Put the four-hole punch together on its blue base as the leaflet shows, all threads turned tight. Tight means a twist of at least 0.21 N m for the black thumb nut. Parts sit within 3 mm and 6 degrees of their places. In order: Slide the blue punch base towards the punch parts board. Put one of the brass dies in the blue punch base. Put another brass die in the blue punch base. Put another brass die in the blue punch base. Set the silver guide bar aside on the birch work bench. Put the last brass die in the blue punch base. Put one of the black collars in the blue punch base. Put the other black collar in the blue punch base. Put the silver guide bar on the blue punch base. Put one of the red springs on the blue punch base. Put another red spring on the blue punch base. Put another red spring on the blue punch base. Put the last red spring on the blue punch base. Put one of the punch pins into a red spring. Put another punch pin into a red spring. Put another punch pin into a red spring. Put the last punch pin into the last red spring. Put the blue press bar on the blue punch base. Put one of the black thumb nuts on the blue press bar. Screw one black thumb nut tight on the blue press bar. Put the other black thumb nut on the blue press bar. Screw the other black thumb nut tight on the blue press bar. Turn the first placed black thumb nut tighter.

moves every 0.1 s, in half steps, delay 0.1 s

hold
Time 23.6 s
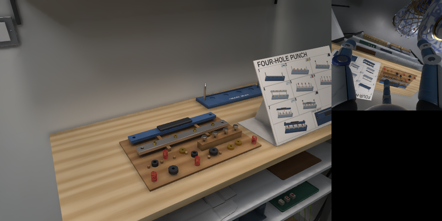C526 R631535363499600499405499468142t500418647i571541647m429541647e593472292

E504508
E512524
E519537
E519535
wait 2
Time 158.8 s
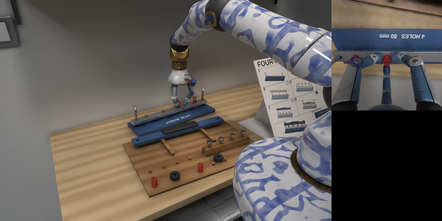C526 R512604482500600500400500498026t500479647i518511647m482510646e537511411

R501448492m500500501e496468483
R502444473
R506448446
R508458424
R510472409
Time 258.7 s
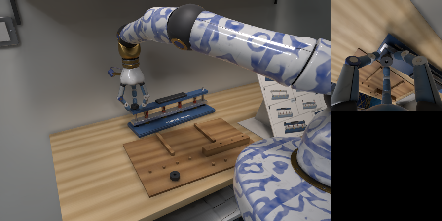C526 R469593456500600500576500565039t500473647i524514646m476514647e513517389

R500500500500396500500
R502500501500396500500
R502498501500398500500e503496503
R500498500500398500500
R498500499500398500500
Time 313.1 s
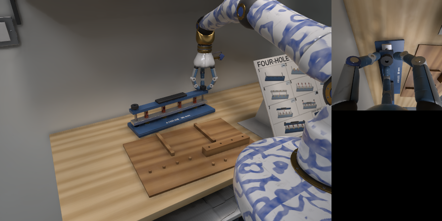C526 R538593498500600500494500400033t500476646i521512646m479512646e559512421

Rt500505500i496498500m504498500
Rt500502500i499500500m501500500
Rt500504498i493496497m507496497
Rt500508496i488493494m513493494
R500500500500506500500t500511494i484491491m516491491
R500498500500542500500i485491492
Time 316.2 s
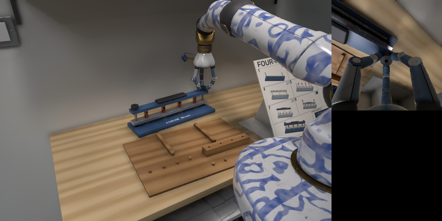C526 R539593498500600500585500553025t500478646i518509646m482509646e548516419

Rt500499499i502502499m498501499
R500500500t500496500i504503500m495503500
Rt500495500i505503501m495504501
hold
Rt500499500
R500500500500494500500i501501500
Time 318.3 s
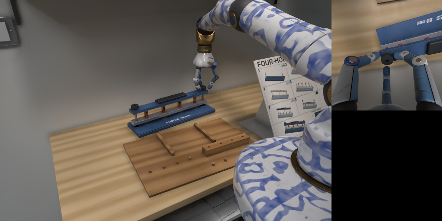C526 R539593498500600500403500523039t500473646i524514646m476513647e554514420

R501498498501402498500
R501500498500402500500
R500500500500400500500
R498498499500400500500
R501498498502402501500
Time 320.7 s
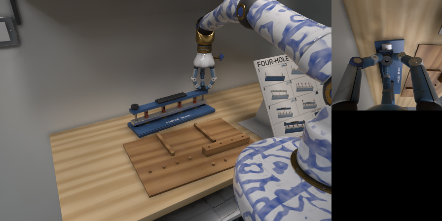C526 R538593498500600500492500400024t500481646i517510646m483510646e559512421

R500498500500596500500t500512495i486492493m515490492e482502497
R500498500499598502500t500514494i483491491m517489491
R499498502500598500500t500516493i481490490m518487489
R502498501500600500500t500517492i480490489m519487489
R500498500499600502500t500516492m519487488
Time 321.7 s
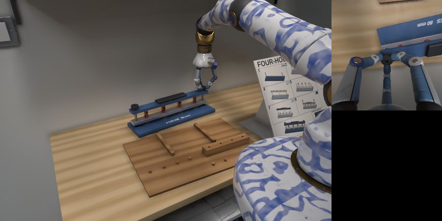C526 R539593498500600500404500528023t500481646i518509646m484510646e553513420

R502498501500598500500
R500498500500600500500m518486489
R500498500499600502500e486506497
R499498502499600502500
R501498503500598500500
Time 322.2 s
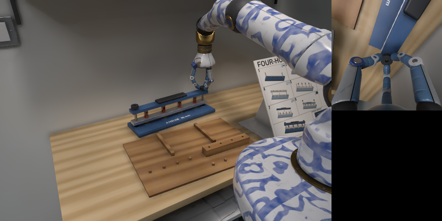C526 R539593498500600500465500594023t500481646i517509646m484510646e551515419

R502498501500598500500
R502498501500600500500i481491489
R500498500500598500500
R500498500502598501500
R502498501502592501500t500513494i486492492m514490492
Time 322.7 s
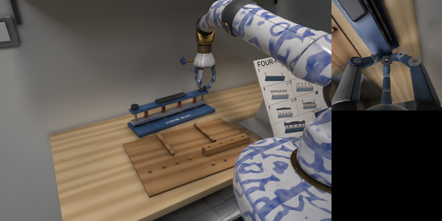C526 R539593498500600499554500584023t500480646i517510646m483509646e549516419

R502498501500558500500t500504498i495497498m505496498
Rt500499500i501500500m500501500
R502498501500504500500t500499500i501501500m499501500
Rt500499500i502501500m499501500
Rt500498500i502501500m498501500
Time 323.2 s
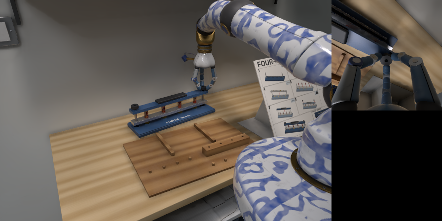C526 R539593498500600500585500553027t500478647i518510646m482510647e548517419

R500500500t500495500i504503500m495503500
Rt500495499i504503500
Rt500497500
hold
R500500500500492500500i501501501
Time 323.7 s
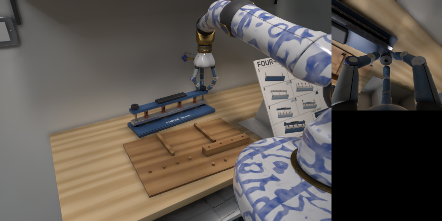C526 R539593498500600500585500552037t500473646i522513646m477513647e548517419

R500500500500458500500
R500498500500422500500
R500498500500406500500e503498499
R499500502500402500500
R499500502500402500500
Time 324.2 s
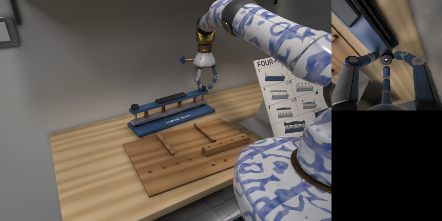C526 R539593498500600500558500581039t500473647i524514647m476513647e549516419

R500500500500402500500
R500498500502402501500
R500498500500402500500
R498498499501400498500
R498500499501402498500
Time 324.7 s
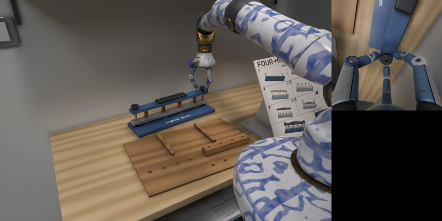C526 R539593498500600500461500592039t500473647i524514647m476513647e551515420

R500498500500402500500
R500500500500402500500
R500500500500400500500
R501500498500402500500
R501498498500402500500
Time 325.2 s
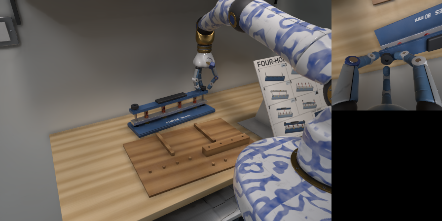C526 R538593498500600500403500523039t500473647i524514647m476513647e554514420

R498498499503402499500e502494501
R498498499503402499500
R499500497500402500500
R503500499500402500500
R502500501500400500500
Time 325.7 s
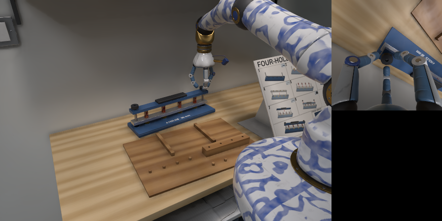C526 R538593498500600500423500436039t500473647i524514647m476513647e556513421

R501500498501402498500
R501500498501408498500
R500498500500442500500
hold
hold
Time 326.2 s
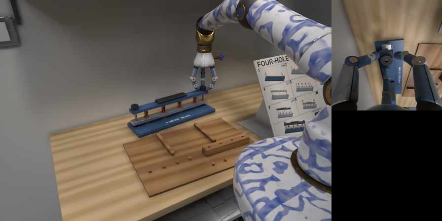C526 R538593498500600500494500400039t500473647i524514647m476513647e559512421

hold
R499504497502500501500
R499506497
R499504497
hold
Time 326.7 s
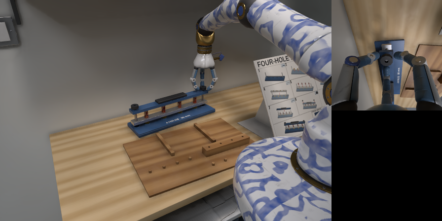C526 R538594497500600500495500400039t500473647i524514647m476513647e559512421

hold
hold
R500500500500538500500
R500500500499570502500t500503500i497498500m503499500
R500498500499550502500t500509500i492495500m508496500
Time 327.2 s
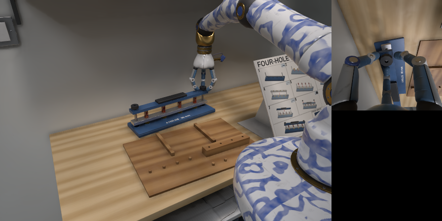C526 R538594497500600500476500403039t500473647i524514647m476513647e559512421

R502498501500518500500t500503499i496497498m504498498
Rt500510496i486492494m514492494
Rt500517491i479488487m521488487
Rt500520490i476486485m524486485
R500498500500506500500m523487486
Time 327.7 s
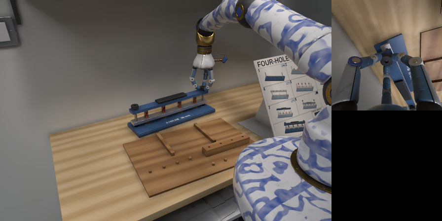C526 R538594498500600500462500408023t500480645i517510645m484509645e558512421

R500498500500542500500t500518491
R500498500500580500500e484502496
R500498500499598502500t500519490i476486484m523487485
R500498500499602502500t500521489i473485482m525486483
R502498501497602501500
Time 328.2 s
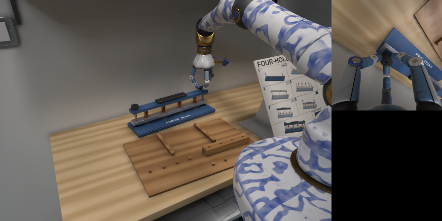C526 R538594498500600501417500445022t500480645i517509645m484509645e556512420

R500498500497602501500
R501498498500600500500
R501498498500600500500
R500498500499602502500
R500498500499602502500e484506496
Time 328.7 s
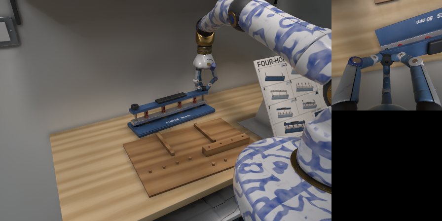C526 R538594498500600500407500536022t500480645i517510645m484509645e553513420

R501498498499602502500
R501498498500594500500
R500498500500558500500
hold
R500498500500504500500
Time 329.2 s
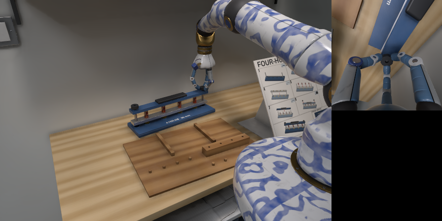C526 R539594498500600500454500589022t500480645i517509645m485509645e550514419

hold
hold
R498498499499532502500
R498498499499562502500
R500498500500574500500
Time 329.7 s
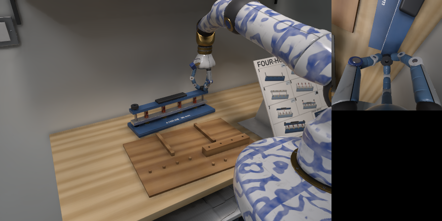C526 R539594498500600500464500593022t500480645i517509645m485509645e550515419

R500498500500576500500
R500498500500576500500
R500498500500572500500
R498498499500546500500i470487481m522484484
hold
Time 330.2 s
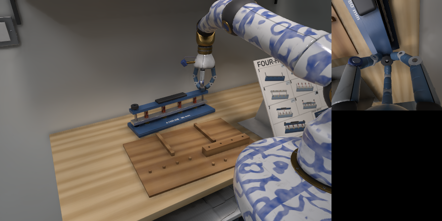C526 R539594498500600500535500594023t500480645i519507645m487512644e549516419

Ri469490481m521480484
hold
R500498500500506500500
R500498500500536500500t501521489i470492481m521479482
R501498498500570500500
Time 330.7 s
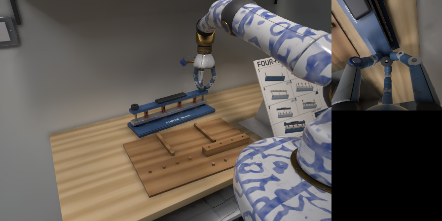C526 R539594498500600500543500591022t500480645i518506645m486512645e549516419

R503498499499586502500t501520489i469494481m520477482
R503498499501582503500e487502495
R503498499500552500500t501519490i467497482m518474483
Rt501520490i467498482m517473483
Rt501519490i466499481m516472482
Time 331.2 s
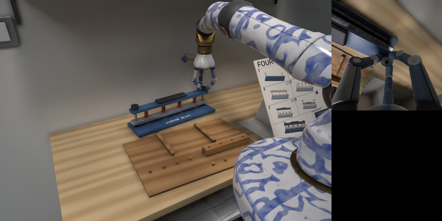C526 R539594498500600500586500551022t500481645i519503645m488514644e546517418

hold
Rt501515493i472497486m515478487
Rt500505498i491499497m505493497
Rt500499500i501500500m500501500
Rt500499500i501501500m499501500
Rt500499500i500502500m498500500
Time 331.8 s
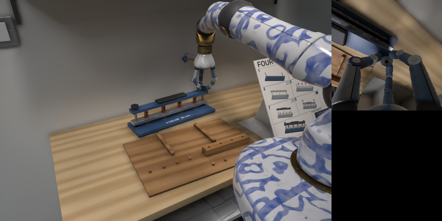C526 R539594498500600500586500550025t500479645i521503645m488515645e547517418

Rt500498500i500502500m497500500
Rt500495500i504506500m493502501
Rt500493500i505508500m491501501
Rt500495501i504510501m492500502
Ri501506501m494499501
R500498500500494500500m496499501
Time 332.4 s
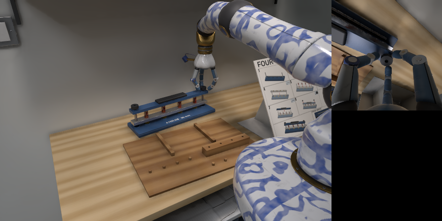C526 R539594498500600500587500550039t500472646i526511646m479516646e547517418

R500498500502460501500
R500500500502422501500
R500500500501406498500
R500500500501404498500
R499498502500402500500t500499500i500501500
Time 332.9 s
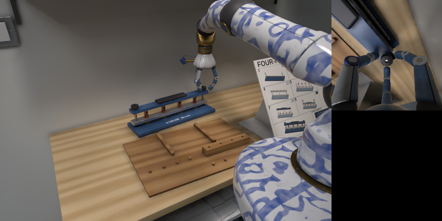C526 R539594498499600500561500579042t500472647i526514646m475515647e548516418

R500498500500402500500
R500500500501404498500
R500498500501404498500
R500498500500404500500
R498500499500402500500
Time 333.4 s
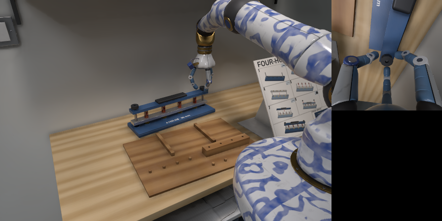C526 R539594498500600500466500594043t500471647i525515646m475515647e551514419

R498500499500402500500e504500501
R500500500500410500500
R500500500500444500500
hold
hold
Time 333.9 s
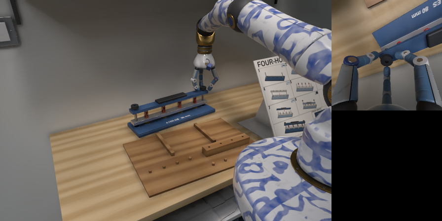C526 R539594498499600500409500542043t500471647i525515646m475515647e552514420

hold
R500500500500542500500
R498500499500576500500t500503500i498499500m502498500
R498500499500556500500t500508500i493496500m507495500
Rt500512500i490494500m510494500
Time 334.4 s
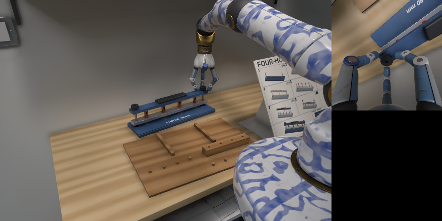C526 R538594498500600500424500564042t500471647i525515646m476515647e552514420

Rt500503500i497498500m502499499
R500500500500500500500t500506497i492495496m509495496
Rt500514493i483490490m517490490
Rt500522488i474485482m527484482
Rt500522488i474485483m526485482
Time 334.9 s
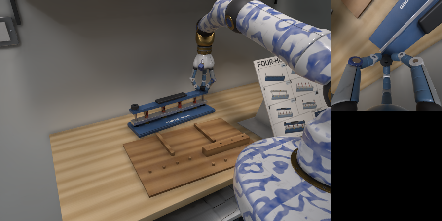C526 R538594498500600500430500571024t500479646i517510645m483510645e551514419

R500496500500504500500i475486483m526485482
R502496501500528500500
R502496501500548500500
R500496500500536500500i474488483m524483482
R498496499500514500500
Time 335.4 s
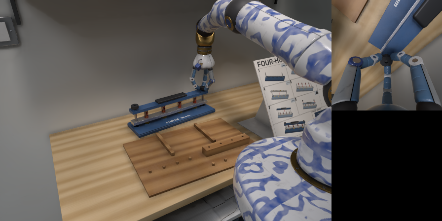C526 R538594498500600500444500583022t500480645i518507645m487511645e551515419

R499496497i472489483m520481484
hold
Ri472490483m520480483
R499496497500504500500
R499496497500522500500m520479483
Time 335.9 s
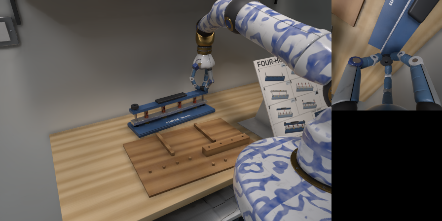C526 R539594498500600500449500586022t500480645i518508645m487512645e551515419

R501496498500538500500
R499496497500530500500i472491483m519477483
R498496499
Ri470493483m516474483
hold
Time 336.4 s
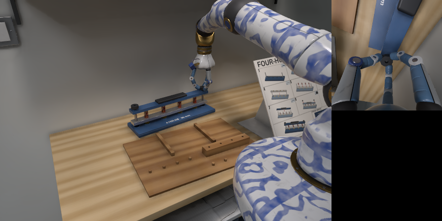C526 R539594498500600500467500594022t500480645i519506645m489513644e550515419

R498496499502506501500t501521489i470494483m516473483
R499496497502518501500
R499496497500530500500
R498498499499524502500t501521489i470494483m516472482
hold
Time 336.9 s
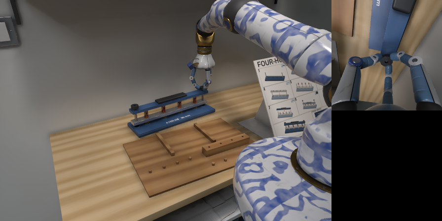C526 R539594498500600500477500597022t500480645i518507645m488513645e550515419

Rt501521489i471495484m515471482
hold
R501496498500506500500
R501498498500524500500
R499498497500542500500t501521488i473493484m515470481
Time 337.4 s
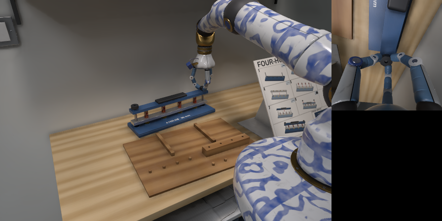C526 R539594498500600500481500598021t500480645i516509645m487512645e550515419

R499498497500532500500t501521488
R499498497500514500500t501522489
Rt501522489i474493485
Rt501522489m515469481
Rt501517492i480495490m513476486
Rt500506498i493498497m505493497
Rt500499500i500501500m499500500
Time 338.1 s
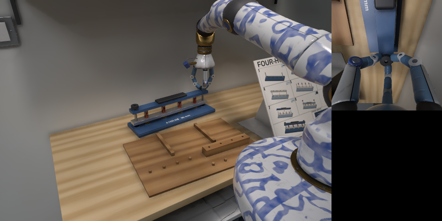C526 R539594498500600500500500600022t500479645i516509645m487512645e550515419

Rt500499500i501501500m499500500
Rt500498500i501501500m498499500
Rt500498500i502501500m498499500
Rt500495500i505503500m494501500
Rt500495500i506503501m491501500
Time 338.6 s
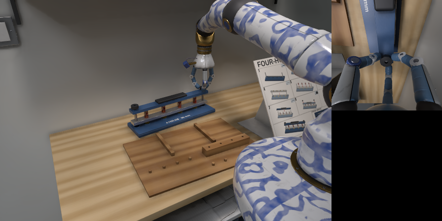C526 R538594498500600500501500600028t500476646i518511645m484515646e549515419

Ri505503501m490500500
Rt500498501i504502501m494499501
R502496501
R500484500
R498472499500498500500
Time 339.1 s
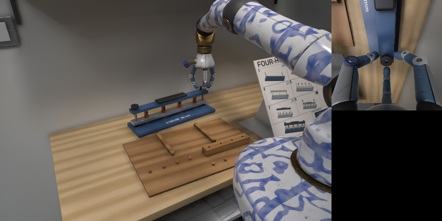C526 R539593498500600500501500600042t500471647i524514646m475515647e549515419

R488466493500486500500
R474464483500472500500
R453470471500452500500
R434480459501436498500e462470472
R423484455499428497500e459476467
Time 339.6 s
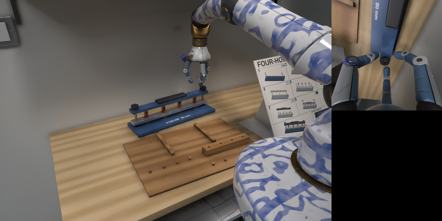C526 R531585493500600501474499597042t500471647i525514646m475514647e547508415

R416486452498424499500
R416490450500422500500
R415492449500420500500
R415492449500422500500
R416494450500422500500
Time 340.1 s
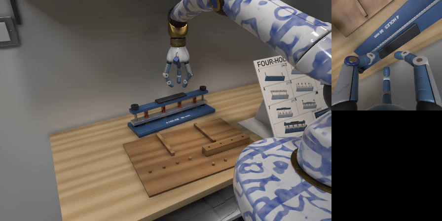C526 R508582480500600501416500555042t500471647i525514646m475514647e538502407

R416496450500422500500
R416498450500422500500
R415500449501422498500
R416500450501422498500
R420502452500426500500
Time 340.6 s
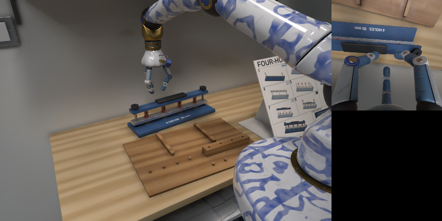C526 R488582468500600501400500491042t500471647i525514646m475514647e531501401

R427506456500432500500
R435508462500440500500
R448512469499450502500
R469520481499468502500
R486524492500482500500
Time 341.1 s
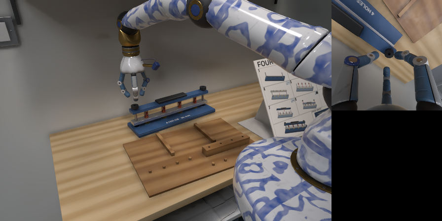C526 R468584456500600500426500433042t500471647i525514646m475514647e524507398

R494516498
hold
hold
hold
R503518499
R505534498
